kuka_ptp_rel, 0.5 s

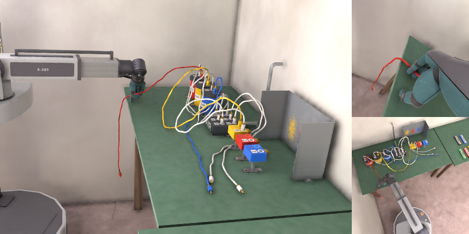R joints -27 87 148 40 -81 -75, 554 399 825, -11 3 -99, -16 99 5, 42, tips 15 19 122, 21 76 123, 4 75 123, -12 76 120, -27 77 107. Torso joints 549. Base. Camera 1000 -1480 1518, -11 92 -38, 99 14 5

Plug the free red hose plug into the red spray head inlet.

GRIP(41.5)
SET_index({index_x 0.1, index_y -0.6, index_z -0.9})
SET_middle({middle_x 0.8, middle_y 2.0, middle_z 0.6})
